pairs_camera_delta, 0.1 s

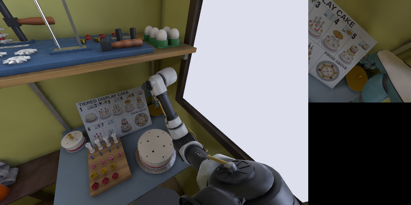R -14 -14 683, 0 76 65, -53 -55 65, 96, tips 15 -12 123, 21 106 124, 4 106 125, -13 107 122, -28 104 102. Base. Head -32 40. Camera 699, 0 -76 -65

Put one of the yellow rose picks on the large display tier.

position x=+0 y=+0 z=+0 rotation rx=+0.1 ry=+0.0 rz=+0.0 grip=-12 index index_x=-4 index_y=+0 index_z=+0 middle middle_x=+1 middle_y=-45 middle_z=-16 ring ring_x=+1 ring_y=-36 ring_z=-6 little little_x=+2 little_y=-23 little_z=+5
